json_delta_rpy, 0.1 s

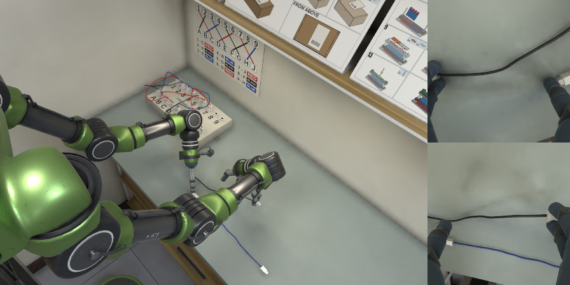R 627 -82 66, -3 14 -99, 23 -96 -14, 122, tips 0 -70 146, 12 69 146, -12 69 147. L 560 110 14, -4 -2 -100, -58 -81 3, 126, tips 0 67 146, 12 -76 143, -12 -75 143. Base. Camera 55 -606 1218, 43 49 -76, 76 -65 0

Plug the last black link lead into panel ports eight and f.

{"right": {"position": {"x": 0.7, "y": 1.2, "z": -0.8}}, "left": {"position": {"x": 0.9, "y": 1.0, "z": -0.6}, "grip": 0.89, "index": {"index_x": 0.0, "index_y": 2.1, "index_z": 0.9}, "middle": {"middle_x": 0.0, "middle_y": 2.0, "middle_z": 0.8}}, "base": {"forward": 0.0, "left": 0.3, "turn_left": 0.1}}
